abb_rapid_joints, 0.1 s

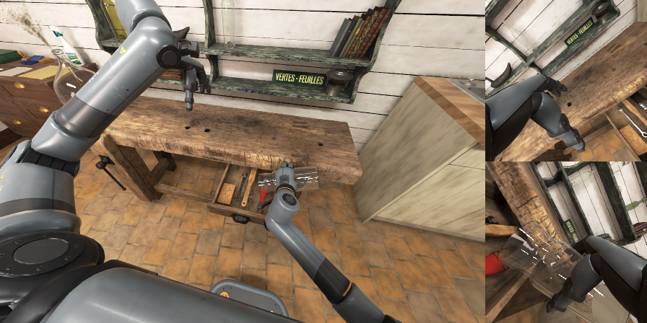R joints 9 18 -49 99 -47 -59 50, 567 -61 743, 53 -31 -79, 84 28 46, 96, tips 18 -14 121, 29 104 124, 6 95 125, -17 96 122. L joints 44 67 -14 120 63 -97 45, 570 271 1064, 0 0 -100, -100 0 0, 96, tips 17 13 122, 29 -106 123, 6 -107 125, -18 -107 121. Torso joints 555. Camera 128 19 1308, 65 16 -74, 24 -97 0
T_ROB_R: MoveAbsJ [8.8,18.2,-48.5,99.2,-46.8,-58.8,50.1], vmax, fine, tool0;
T_ROB_R: g_MoveTo 96.0;
T_ROB_R: Set_thumb [17.9,-13.8,121.2];
T_ROB_R: Set_index [28.9,104.2,124.1];
T_ROB_R: Set_middle [5.6,95.1,125.3];
T_ROB_R: Set_ring [-17.0,95.9,122.0];
T_ROB_L: MoveAbsJ [43.8,66.9,-13.6,119.8,63.4,-96.9,44.5], vmax, fine, tool0;
T_ROB_L: g_MoveTo 96.0;
T_ROB_L: Set_thumb [16.9,12.7,121.9];
T_ROB_L: Set_index [29.1,-106.0,123.5];
T_ROB_L: Set_middle [5.6,-106.9,124.6];
T_ROB_L: Set_ring [-18.0,-107.0,121.0];
Set_torso [554.8];

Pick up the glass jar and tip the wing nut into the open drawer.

T_ROB_R: MoveAbsJ [8.7,18.2,-48.6,99.5,-46.7,-59.1,49.6], vmax, fine, tool0;
T_ROB_R: g_MoveTo 81.8;
T_ROB_R: Set_thumb [12.9,5.2,123.1];
T_ROB_R: Set_index [28.9,80.2,128.1];
T_ROB_R: Set_middle [5.6,77.9,123.7];
T_ROB_R: Set_ring [-16.9,90.7,122.3];
T_ROB_L: MoveAbsJ [43.7,67.0,-13.4,120.0,63.5,-96.9,44.6], vmax, fine, tool0;
